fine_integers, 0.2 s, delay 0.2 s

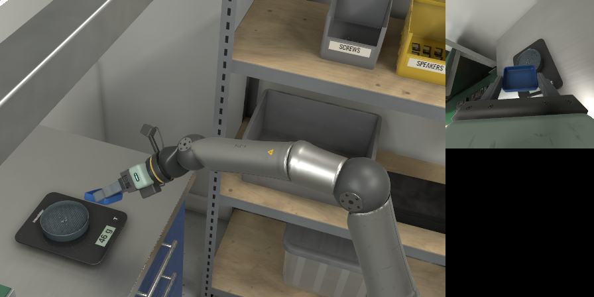R 705 -43 146, 77 28 -57, -11 -83 -55, 74. Camera 256 741 1065, 19 -73 -66, -95 -30 7
70542,-4306,14614,-23852,4631,-10946,7386

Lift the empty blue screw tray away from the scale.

68268,-4148,15231,-25976,-3055,-13292,6500
